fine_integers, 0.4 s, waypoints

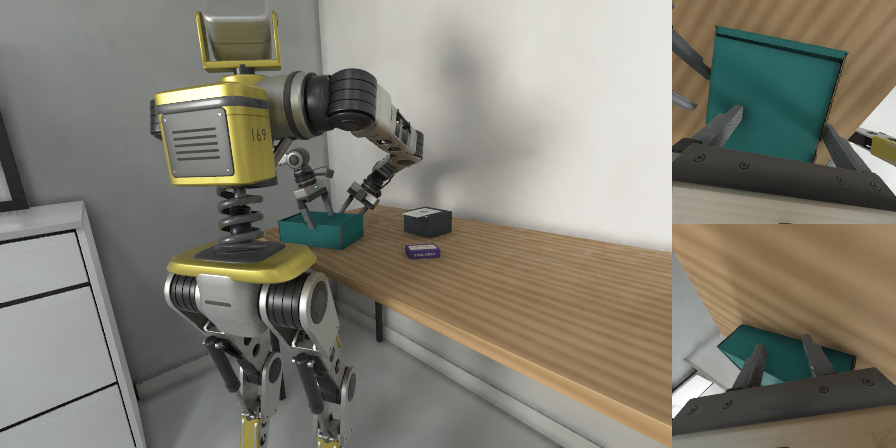R 519 -42 54, -25 59 -77, -13 -81 -58, 50. L 377 2 82, 10 -26 -96, -97 17 -15, 110. Base. Camera -560 -407 326, 90 35 -25, 34 -94 -6
51945,-4234,5373,-24847,554,3720,5017,37685,159,8207,19242,-23321,4164,11000,0,0,0

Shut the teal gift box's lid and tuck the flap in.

51983,-4236,5340,-24842,554,3729,5017,39474,-133,7741,19248,-23286,4107,10993,6,-2,-4
